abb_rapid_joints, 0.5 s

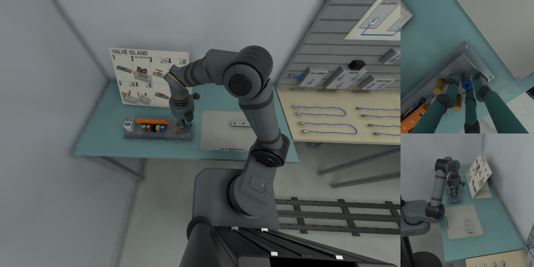R joints 25 -87 27 97 -18 65 -139, 378 264 49, 0 0 -100, 4 -100 0, 27. Torso joints 683. Base. Camera 6 171 646, 49 2 -87, 4 -100 0
MoveAbsJ [25.1,-86.9,27.1,97.1,-17.6,65.5,-138.5], vmax, fine, tool0;
g_MoveTo 27.4;
Set_torso [683.2];
Set_base [0.0,0.0,0.0];

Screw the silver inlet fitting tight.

MoveAbsJ [25.1,-86.9,27.1,97.1,-17.6,65.4,-138.3], vmax, fine, tool0;
g_MoveTo 11.6;
Set_base [0.0,-0.1,0.0];
